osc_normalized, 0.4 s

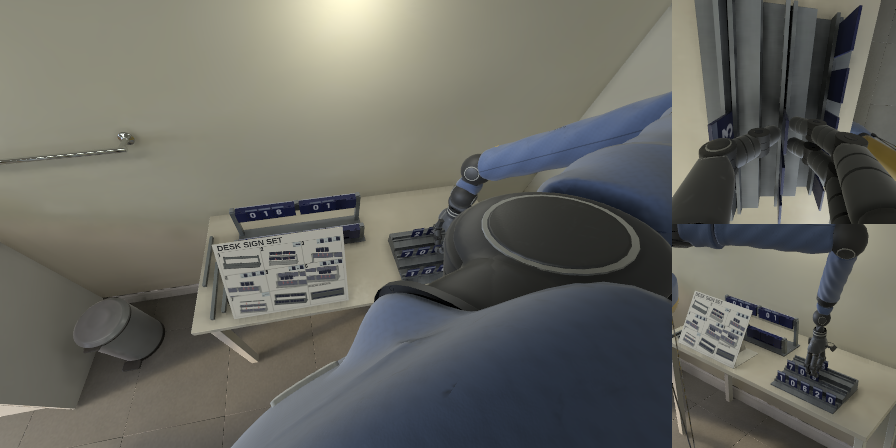R 270 -740 87, -5 4 -100, -86 51 7, 8, tips 0 -16 176, 15 16 178, -15 14 178. Base. Head -41 52. Camera 109 -61 952, 47 -40 -79, -65 -76 0

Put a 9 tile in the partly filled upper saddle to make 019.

[-0.005, 0.001, -0.008, 0.000, 0.000, 0.000, 0.99, 0.000, 0.042, 0.000, 0.000, -0.031, 0.000, 0.000, -0.039, 0.001, 0.000, 0.000, 0.000, 0.000, 0.000]
